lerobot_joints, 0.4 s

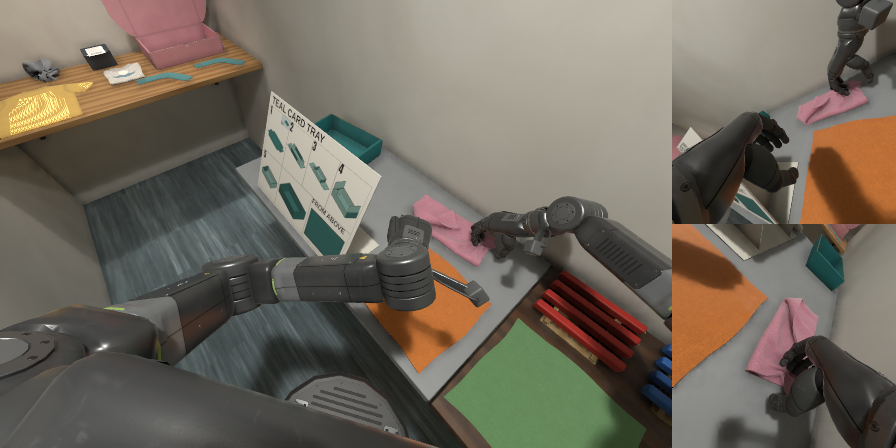R joints 56 45 -69 69 88 -52 -41, 543 -278 829, -3 -11 -99, 58 80 -10, 46, tips 15 16 125, 20 77 125, 4 78 126, -13 78 122, -27 80 110. L joints 40 7 -70 116 -9 -101 59, 402 -55 953, 28 4 -96, -95 15 -27, 40, tips 15 -19 124, 21 -74 125, 4 -75 125, -13 -75 121, -27 -76 109. Torso joints 358. Base. Head 14 52. Camera 68 16 1442, 59 15 -79, 24 -97 0
{"right_j1.pos": 56.0, "right_j2.pos": 44.6, "right_j3.pos": -68.5, "right_j4.pos": 68.7, "right_j5.pos": 87.5, "right_j6.pos": -51.7, "right_j7.pos": -41.2, "right_grip.pos": 48, "right_thumb_x.pos": 14.6, "right_thumb_y.pos": 16.1, "right_thumb_z.pos": 124.6, "right_index_x.pos": 20.2, "right_index_y.pos": 76.7, "right_index_z.pos": 125.5, "right_middle_x.pos": 4.4, "right_middle_y.pos": 78.1, "right_middle_z.pos": 125.6, "right_ring_x.pos": -12.7, "right_ring_y.pos": 78.1, "right_ring_z.pos": 121.8, "right_little_x.pos": -27.1, "right_little_y.pos": 80.4, "right_little_z.pos": 109.5, "left_j1.pos": 40.4, "left_j2.pos": 7.4, "left_j3.pos": -70.4, "left_j4.pos": 115.8, "left_j5.pos": -8.7, "left_j6.pos": -101.2, "left_j7.pos": 59.5, "left_grip.pos": 41, "left_thumb_x.pos": 14.8, "left_thumb_y.pos": -19.5, "left_thumb_z.pos": 124.3, "left_index_x.pos": 21.0, "left_index_y.pos": -73.9, "left_index_z.pos": 125.4, "left_middle_x.pos": 4.0, "left_middle_y.pos": -74.7, "left_middle_z.pos": 125.4, "left_ring_x.pos": -12.7, "left_ring_y.pos": -75.2, "left_ring_z.pos": 121.4, "left_little_x.pos": -27.4, "left_little_y.pos": -76.4, "left_little_z.pos": 109.0, "t1.pos": 357.6, "forward.pos": 0.0, "left.pos": 0.0, "turn_left.pos": 0.0, "pan.pos": 14.1, "tilt.pos": 52.1}

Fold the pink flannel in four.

{"right_j1.pos": 56.8, "right_j2.pos": 45.0, "right_j3.pos": -68.3, "right_j4.pos": 69.9, "right_j5.pos": 87.2, "right_j6.pos": -52.8, "right_j7.pos": -40.0, "right_grip.pos": 48, "right_thumb_x.pos": 14.7, "right_thumb_y.pos": 16.0, "right_thumb_z.pos": 124.6, "right_index_x.pos": 21.2, "right_index_y.pos": 77.7, "right_index_z.pos": 125.5, "right_middle_x.pos": 4.3, "right_middle_y.pos": 77.2, "right_middle_z.pos": 125.6, "right_ring_x.pos": -12.7, "right_ring_y.pos": 78.3, "right_ring_z.pos": 121.9, "right_little_x.pos": -27.2, "right_little_y.pos": 80.6, "right_little_z.pos": 109.5, "left_j1.pos": 40.4, "left_j2.pos": 7.4, "left_j3.pos": -70.4, "left_j4.pos": 115.8, "left_j5.pos": -8.7, "left_j6.pos": -101.2, "left_j7.pos": 59.5, "left_grip.pos": 41, "left_thumb_x.pos": 15.0, "left_thumb_y.pos": -19.9, "left_thumb_z.pos": 124.3, "left_index_x.pos": 21.0, "left_index_y.pos": -74.0, "left_index_z.pos": 125.4, "left_middle_x.pos": 4.0, "left_middle_y.pos": -74.3, "left_middle_z.pos": 125.3, "left_ring_x.pos": -12.6, "left_ring_y.pos": -75.3, "left_ring_z.pos": 121.4, "left_little_x.pos": -27.4, "left_little_y.pos": -76.5, "left_little_z.pos": 109.0, "t1.pos": 357.7, "forward.pos": -0.2, "left.pos": -0.1, "turn_left.pos": 0.0, "pan.pos": 14.1, "tilt.pos": 52.1}
